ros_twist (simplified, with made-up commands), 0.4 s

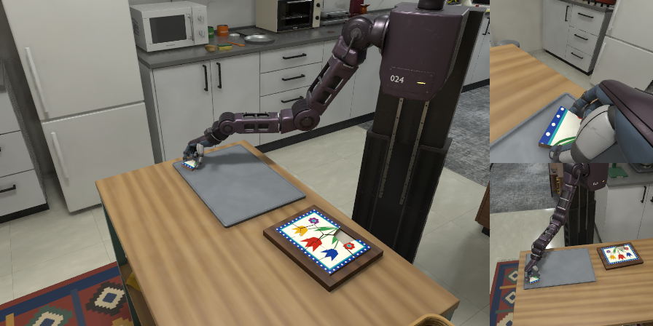R 341 -610 23, 50 -5 -87, -9 -100 0, 30, tips 13 9 105, 13 67 106, 6 37 59, -8 34 53, -17 33 48. Base. Camera 1174 198 683, -71 -49 -50, -56 83 -2

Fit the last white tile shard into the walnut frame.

twist: {linear: {x: 0.029, y: 0.059, z: 0.063}, angular: {x: 0.01, y: -0.01, z: 0.45}}
gripper: {position: 0.015}
thumb: {thumb_x: 0.000, thumb_y: 0.000, thumb_z: 0.000}
index: {index_x: -0.001, index_y: -0.003, index_z: 0.000}
middle: {middle_x: 0.000, middle_y: 0.000, middle_z: -0.007}
ring: {ring_x: 0.000, ring_y: 0.000, ring_z: -0.003}
little: {little_x: -0.001, little_y: 0.000, little_z: -0.007}
cmd_vel: {linear: {x: 0.000, y: 0.000}, angular: {z: 0.000}}
